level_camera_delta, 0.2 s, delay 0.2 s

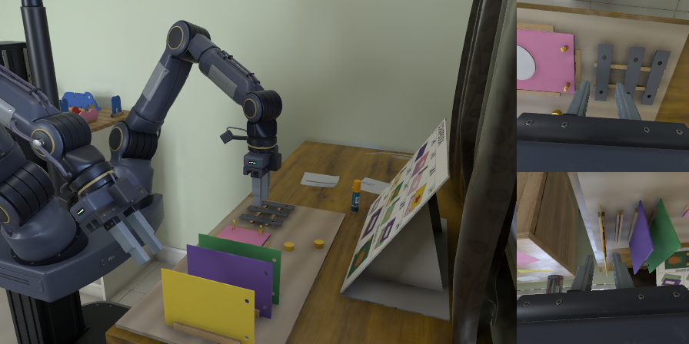R -172 364 605, 60 77 -23, 37 0 93, 26. L 11 431 972, 0 100 0, 37 0 93, 36. Base. Camera 510, 0 35 94, 100 -1 0

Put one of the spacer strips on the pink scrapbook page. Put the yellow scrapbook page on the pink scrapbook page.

R528531489499500499500 L500539500500500499500 B500500500
